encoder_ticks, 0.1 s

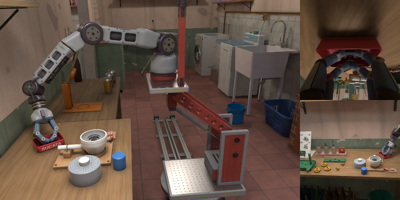R joints -24 73 62 -141 -57 -33, 793 405 29, -27 45 -85, -85 -53 -1, 18, tips 19 -17 147, 18 17 147, -18 7 144, -18 -7 144. Torso joints 529. Camera 391 1418 577, -6 -93 -35, -100 8 -3
1774,2877,2748,443,1402,1671,18,19,-17,147,18,17,147,-18,7,144,-18,-7,144,529

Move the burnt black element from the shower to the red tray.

1774,2878,2747,442,1401,1672,17,19,-16,147,18,17,147,-18,6,143,-18,-6,143,529
